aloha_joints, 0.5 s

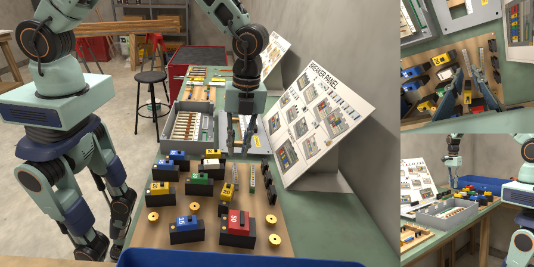R joints -7 43 -16 91 14 48 68, 575 -38 108, 0 0 -100, 99 15 0, 23. Torso joints 451. Base. Camera 580 -583 486, -17 83 -53, 98 21 1
[-0.124, 0.758, -0.273, 1.583, 0.247, 0.838, 1.180, 0.17, 0.451, 0.000, 0.000, 0.000]

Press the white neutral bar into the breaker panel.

[-0.098, 0.859, -0.240, 1.594, 0.278, 0.717, 1.145, 0.17, 0.451, 0.000, 0.000, 0.000]
